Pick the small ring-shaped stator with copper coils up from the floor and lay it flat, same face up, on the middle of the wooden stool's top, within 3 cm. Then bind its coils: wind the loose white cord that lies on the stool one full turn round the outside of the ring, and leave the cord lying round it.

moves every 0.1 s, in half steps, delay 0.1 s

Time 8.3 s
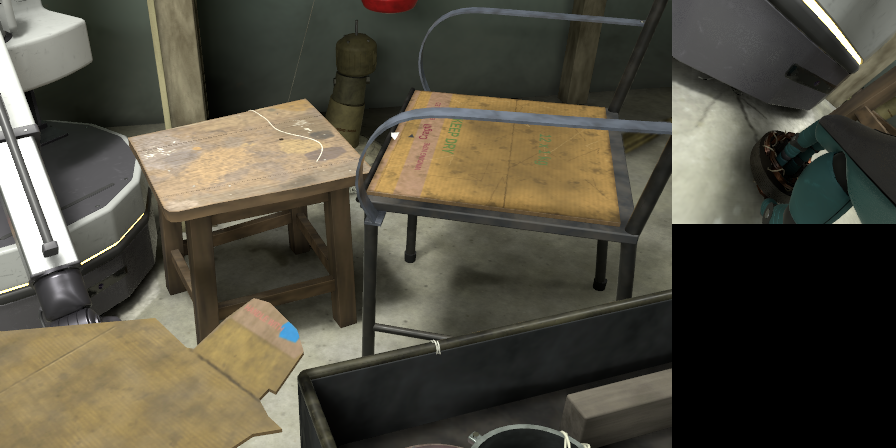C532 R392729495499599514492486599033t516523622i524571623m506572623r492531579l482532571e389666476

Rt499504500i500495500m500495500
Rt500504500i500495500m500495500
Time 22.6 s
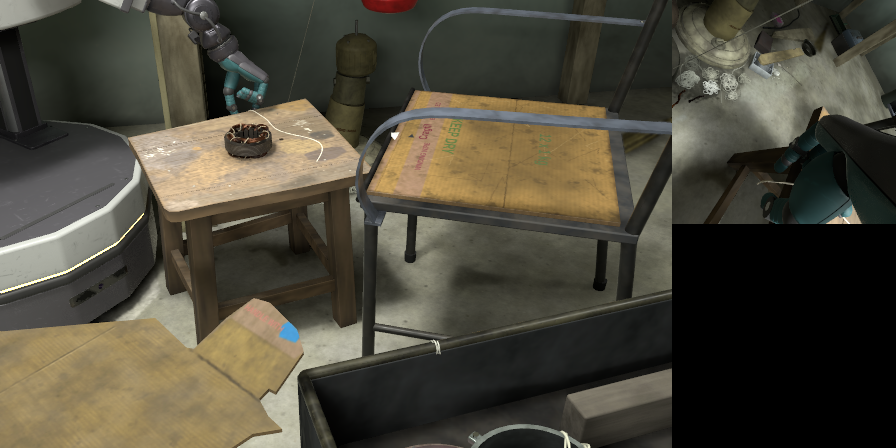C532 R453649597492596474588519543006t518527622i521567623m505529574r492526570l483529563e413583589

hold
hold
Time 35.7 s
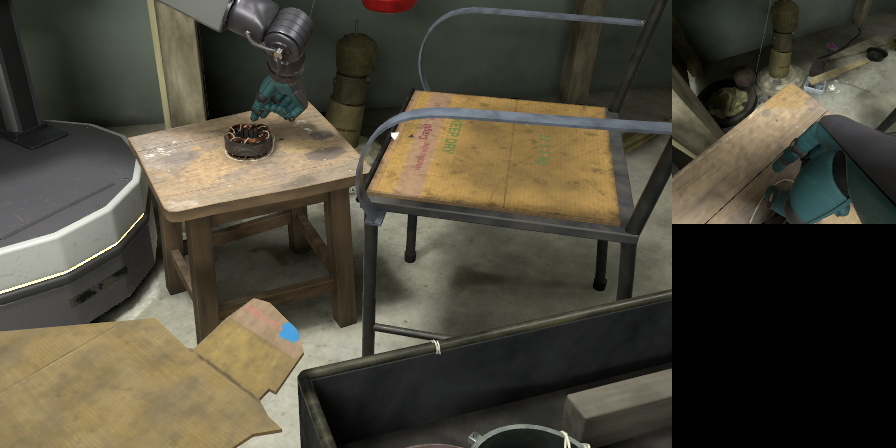C532 R464633566441581507556534575009t515531622i524566623m505545610r492529576l482532568e457572543

R507428500486510478500t500491500i500508500m501520506r499501501l500501502
R513430495484512477500m501511502
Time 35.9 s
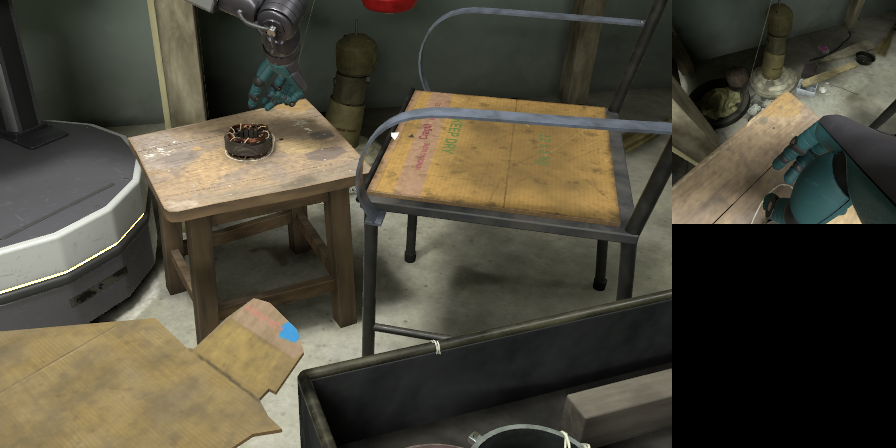C532 R465625567448585505561533572030t515524623i524571623m506566621r492529576l482532568e453563545

R518432488483512479500r500501501
R520436485485510480500r500501501
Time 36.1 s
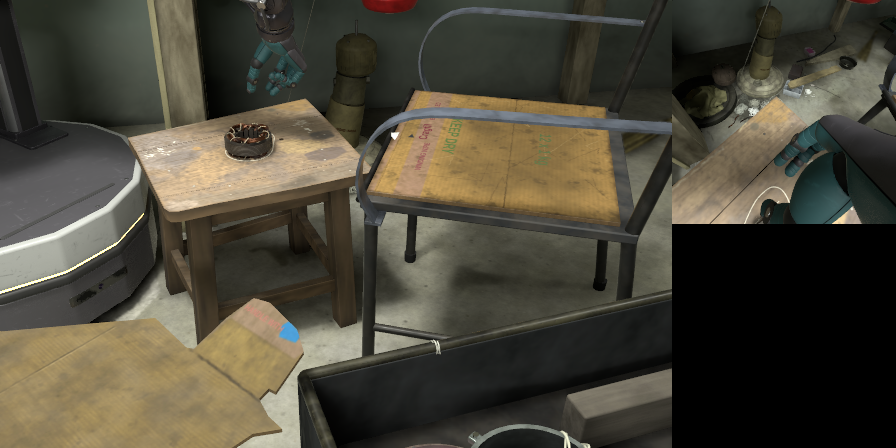C532 R467618566455589502567532566038t515521622i524574623m506574623r491530577l481533569e449555547

R519446487488508482500
R514458490490508486500l501500501
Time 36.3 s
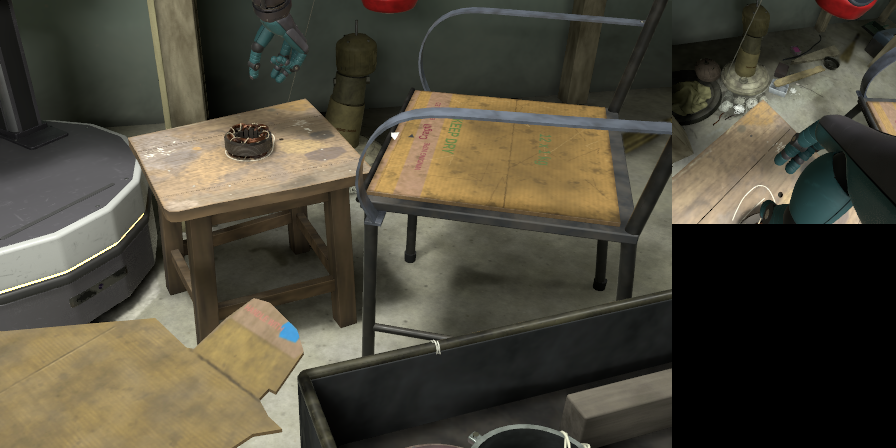C532 R470611564462592498572531562039t515521622i524575623m506575623r491531578l481533570e447549548

R507478493494504491500
R502494497
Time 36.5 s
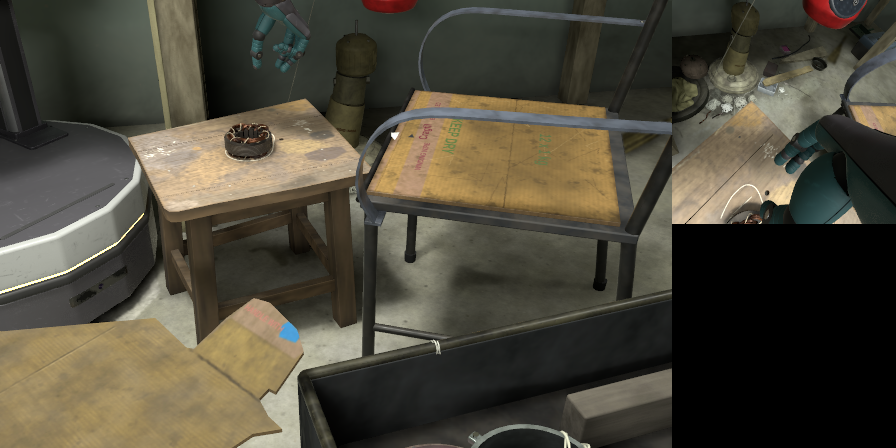C532 R471607563466594496575529559039t515520622i524575623m506575623r491531578l482533570e445546549

hold
hold
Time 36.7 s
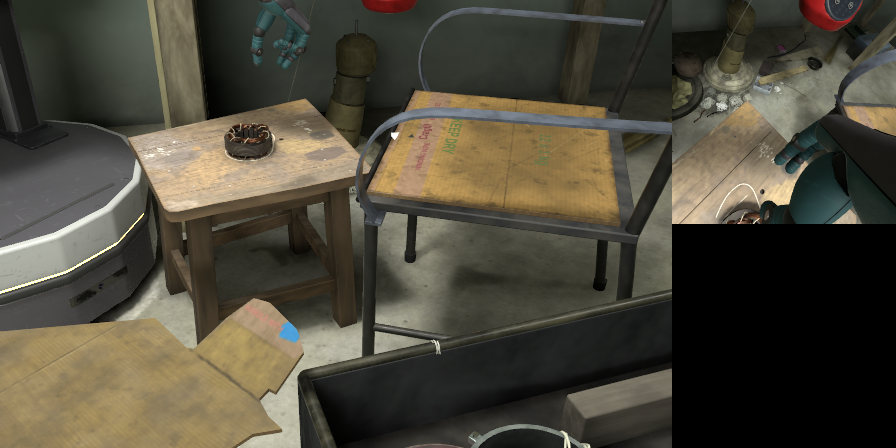C532 R471607563467594496575529559039t515520622i524575623m506575623r491531579l482533570e445546549

hold
hold
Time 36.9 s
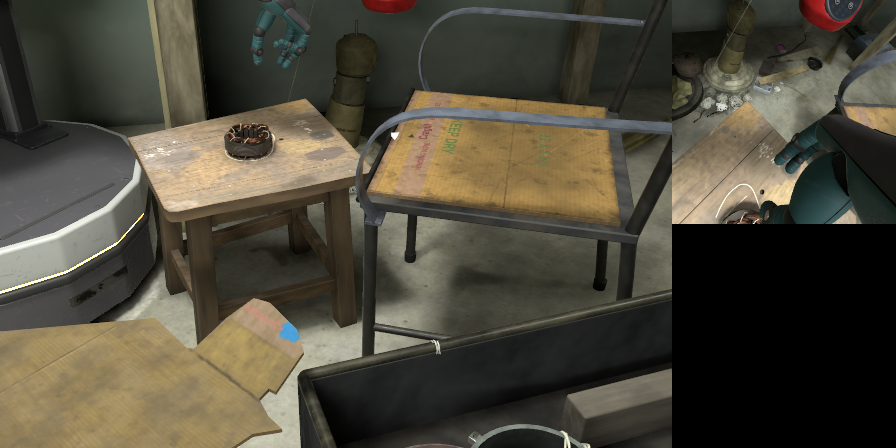C532 R471607563467594496575529559039t515520622i524575623m506575623r491531579l482533570e445546549

hold
hold
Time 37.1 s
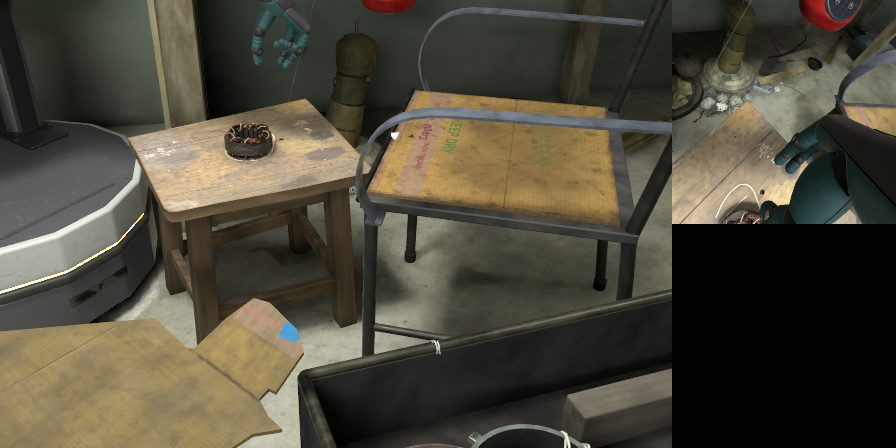C532 R471607563467594496575529559039t515520622i524575623m506575623r491531579l482532570e445546549

hold
hold
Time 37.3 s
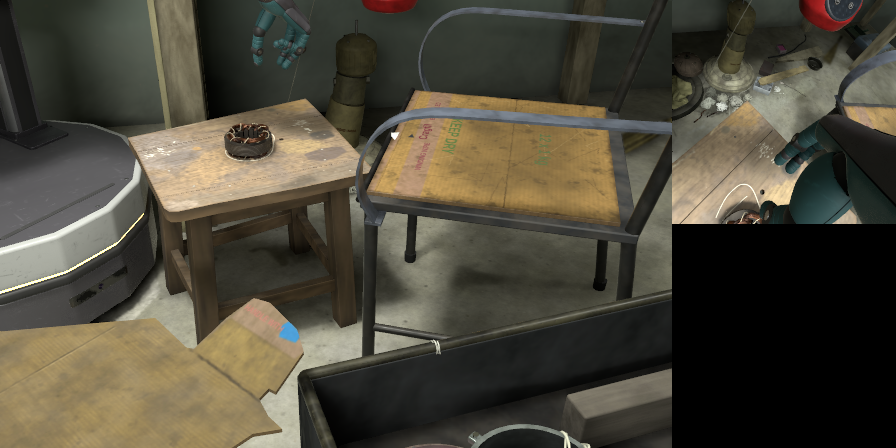C532 R471607563467594496575529559039t515520622i524575623m506575623r491531579l482532570e445546549

done
